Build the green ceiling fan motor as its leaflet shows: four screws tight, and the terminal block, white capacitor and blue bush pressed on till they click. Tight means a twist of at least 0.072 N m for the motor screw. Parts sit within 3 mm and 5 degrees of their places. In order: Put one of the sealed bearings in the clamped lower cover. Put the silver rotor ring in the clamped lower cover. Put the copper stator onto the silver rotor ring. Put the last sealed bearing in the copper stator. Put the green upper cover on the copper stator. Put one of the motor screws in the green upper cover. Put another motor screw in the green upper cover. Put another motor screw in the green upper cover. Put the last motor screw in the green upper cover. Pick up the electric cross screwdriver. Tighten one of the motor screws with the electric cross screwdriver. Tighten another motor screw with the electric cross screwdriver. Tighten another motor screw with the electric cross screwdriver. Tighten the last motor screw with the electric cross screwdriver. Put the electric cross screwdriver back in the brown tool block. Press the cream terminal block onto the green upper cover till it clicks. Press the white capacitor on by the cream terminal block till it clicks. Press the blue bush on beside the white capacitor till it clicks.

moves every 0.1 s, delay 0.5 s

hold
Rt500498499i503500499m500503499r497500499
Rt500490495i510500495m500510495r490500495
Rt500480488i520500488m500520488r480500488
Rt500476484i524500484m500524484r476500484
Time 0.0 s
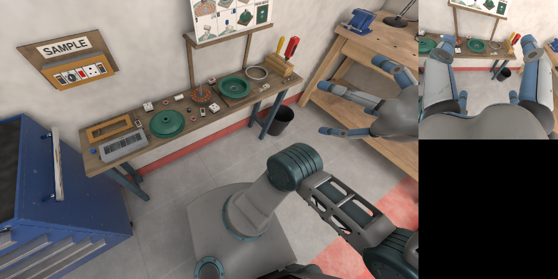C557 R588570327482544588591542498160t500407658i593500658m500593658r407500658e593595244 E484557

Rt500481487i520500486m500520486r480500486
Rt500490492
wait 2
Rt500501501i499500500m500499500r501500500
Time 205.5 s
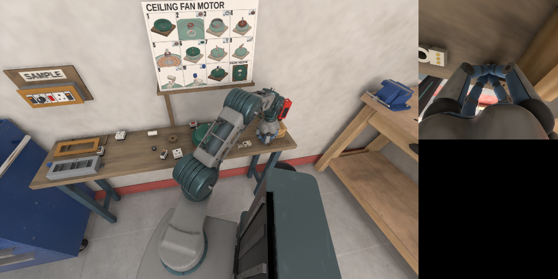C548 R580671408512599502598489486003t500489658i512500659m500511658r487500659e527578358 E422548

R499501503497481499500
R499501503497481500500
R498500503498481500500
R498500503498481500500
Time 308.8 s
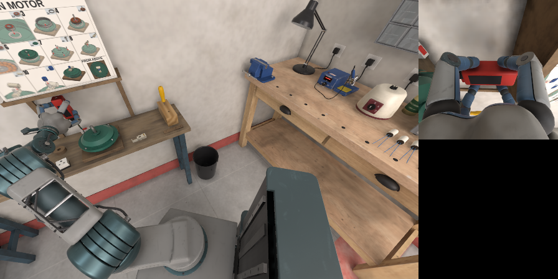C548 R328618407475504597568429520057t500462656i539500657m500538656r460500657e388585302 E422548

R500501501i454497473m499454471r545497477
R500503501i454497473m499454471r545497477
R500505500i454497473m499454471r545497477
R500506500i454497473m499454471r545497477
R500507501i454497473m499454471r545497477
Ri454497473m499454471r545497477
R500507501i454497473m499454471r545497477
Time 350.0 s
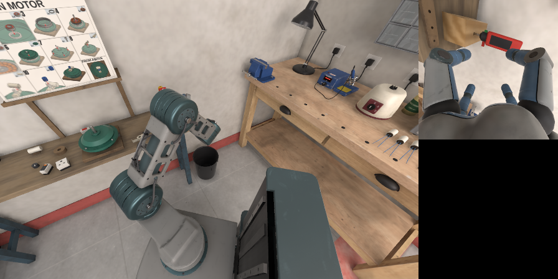C548 R465632431459527587531414541100t500441658i560500657m500560658r440500657e478566337 E422548

R556502484495490486500
R556503484495490486500
R556503483496491486500
R555503483496491486500
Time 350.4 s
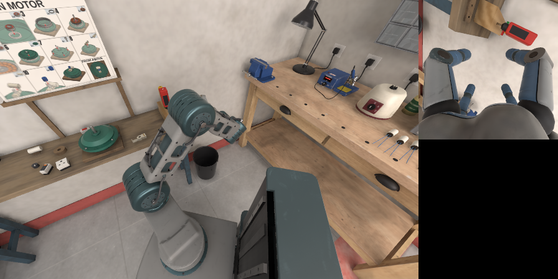C548 R488633424454541579508413550100t500441658i560500657m500560658r440500657e489565334 E422548

R555504484495491486500
R554504484495491486500
R553504484496491486500e534505502
R553504484496491486500e534501501
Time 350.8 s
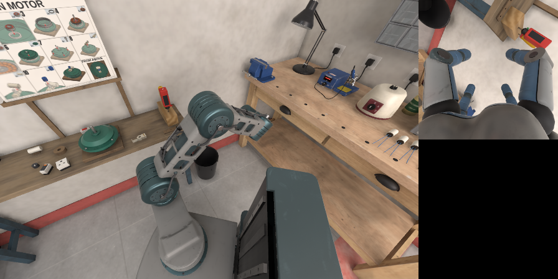C548 R511635416454556569483418555100t500441658i560500657m500560658r440500657e501567333 E422548

R554505484495491486500e535501501
R554506483495492486500e532502499
R554506483496492486500e532505498
R553506484496491486500e531508498
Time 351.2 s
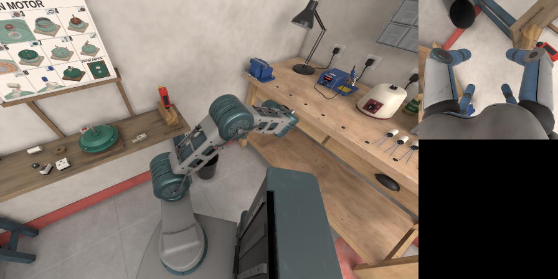C548 R534636409458569559460427556100t500441658i560500657m500560658r440500657e514570334 E422548

R553506484496491486500
R553506484496492486500
R552506484496492486500
R549506485496492487500
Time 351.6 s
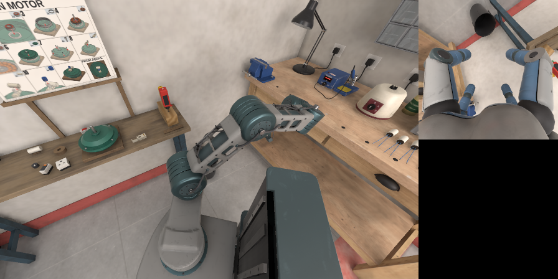C548 R556639402466580550439441553100t500441658i560500657m500560658r440500657e529570335 E422548

R541505488496493489500
R532503491497495491500
R521502494498497493500
R513501496
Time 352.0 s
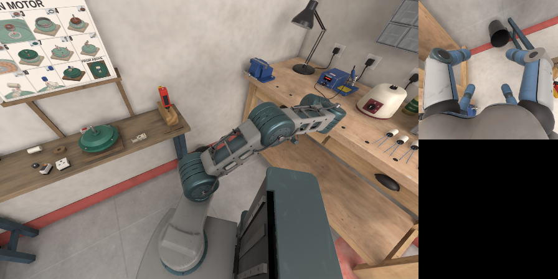C548 R579642395477588541423458547100t500441658i560500657m500560658r440500657e542575333 E422548

R506500498500500498500
R503500499
hold
hold
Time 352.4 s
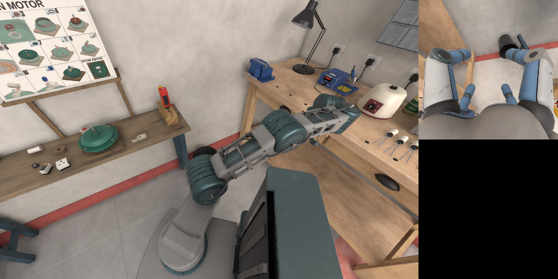C548 R595644390486593534413472541100t500441658i560500657m500560658r440500657e551580332 E422548

hold
B503500502
B511500507
B522500514
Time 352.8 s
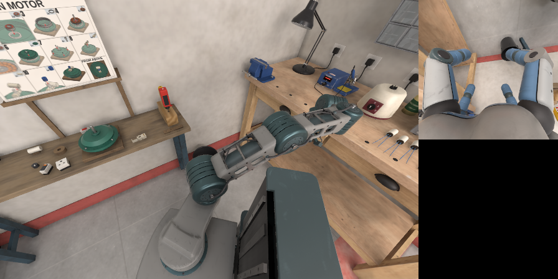C548 R597644389488593534412474540100t500441658i560500657m500560658r440500657e552581332 E422548

B534501522
R498499501 B544501529
B552502533
R499500500 B559502537
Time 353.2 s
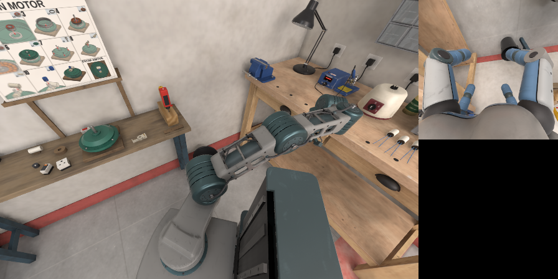C548 R597644389488593534412474541100t500441658i560500657m500560658r440500657e552581332 E422548

B563502539
B565502540
R500499500 B565503541
B563502539
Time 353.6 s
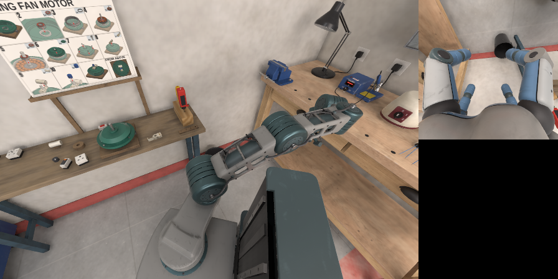C548 R597644389488593534412474540100t500441658i560500657m500560658r440500657e556581331 E422548

R499499501500499500500 B558502534
R502500498 B550502530
B541501526
B531501517
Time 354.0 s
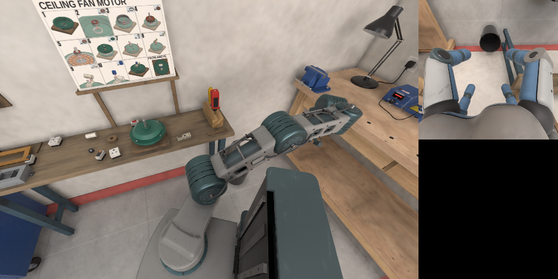C548 R597644389488593534412474541100t500441658i560500657m500560658r440500657e556581330 E422548

R502500498 B520500511
B509500505
B507500501
B515500500
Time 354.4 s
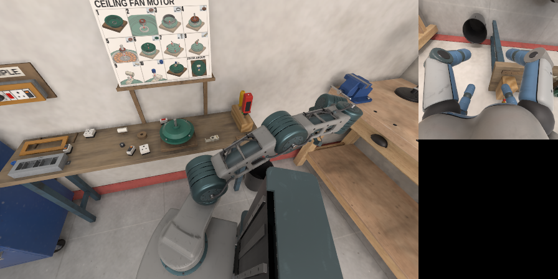C548 R597644389488593534412474540100t500441658i560500657m500560658r440500657e555581331 E422548

B527500500
B538500500
B547500500
B554500500
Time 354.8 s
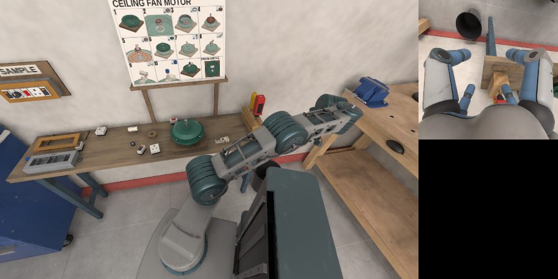C548 R598644389488593534412474540100t500441658i560500657m500560658r440500657e553581332 E422548

B560500500
B565500500
B566500500
B565500500
